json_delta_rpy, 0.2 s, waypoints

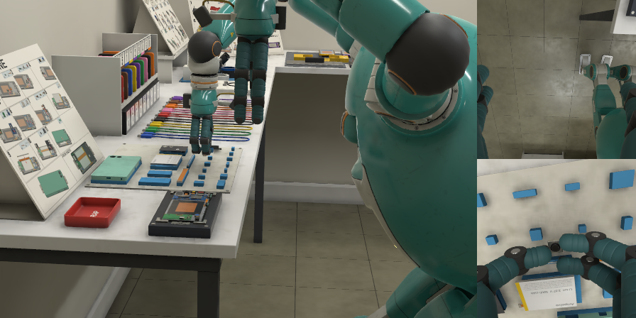R 466 -225 799, 0 0 -100, 7 100 0, 5, tips 0 -13 130, 12 11 131, -12 7 130. L 321 382 1038, 0 0 -100, 0 -100 0, 126, tips 0 75 145, 12 -74 147, -12 -74 147. Base. Camera 250 1468 1251, 8 -96 -26, -100 -9 2

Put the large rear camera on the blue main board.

{"right": {"position": {"x": 2.7, "y": 40.4, "z": 10.5}, "rotation": {"roll": 0.0, "pitch": 0.1, "yaw": -0.2}, "grip": 0.02, "thumb": {"thumb_x": 0.0, "thumb_y": 1.8, "thumb_z": -0.8}, "index": {"index_x": 0.0, "index_y": -3.1, "index_z": -1.5}, "middle": {"middle_x": 0.0, "middle_y": 0.6, "middle_z": -0.1}}, "left": {"position": {"x": 0.4, "y": -0.3, "z": -0.3}}, "base": {"forward": -0.9, "left": 0.1, "turn_left": 0.0}}
